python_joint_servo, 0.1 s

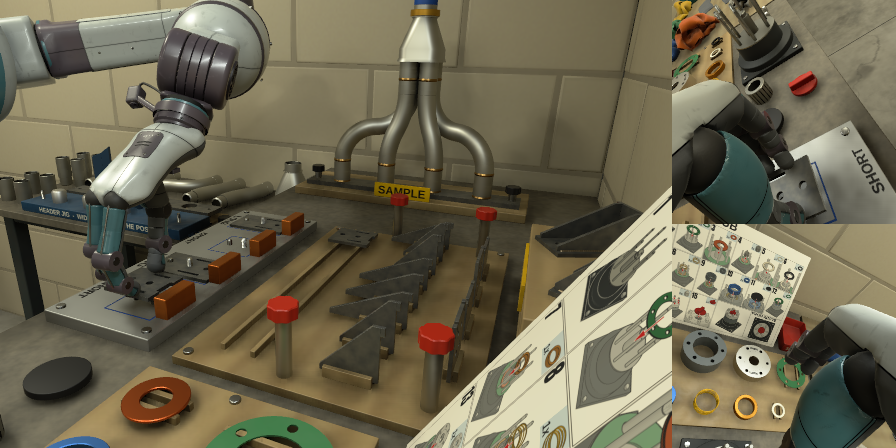R joints 138 60 -69 117 74 -106 70, 672 -297 322, 0 0 -100, 93 -36 0, 119, tips 21 -14 152, 30 130 154, 6 130 155. L joints -42 133 73 113 114 -47 -28, 646 41 51, -1 0 -100, -10 100 0, 38, tips 21 -32 154, 30 -88 155, 6 -94 155. Torso joints 322. Base. Camera 1069 -351 295, -38 87 -33, 91 40 2
right.servo_j([2.405, 1.053, -1.207, 2.039, 1.290, -1.856, 1.217])
right.gripper.move(0.119)
right.move_thumb(0.021, -0.014, 0.152)
right.move_index(0.030, 0.130, 0.154)
right.move_middle(0.006, 0.130, 0.155)
left.servo_j([-0.728, 2.330, 1.276, 1.969, 1.983, -0.815, -0.489])
left.gripper.move(0.038)
left.move_thumb(0.021, -0.032, 0.154)
left.move_index(0.030, -0.088, 0.155)
left.move_middle(0.006, -0.094, 0.155)
torso.move(0.322)
base.move(0.000, 0.000, 0.000)

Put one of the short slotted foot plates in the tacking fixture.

left.servo_j([-0.733, 2.334, 1.268, 1.966, 1.969, -0.803, -0.491])
left.gripper.move(0.023)
left.move_thumb(0.022, -0.045, 0.151)
left.move_index(0.030, -0.080, 0.153)
left.move_middle(0.006, -0.089, 0.154)
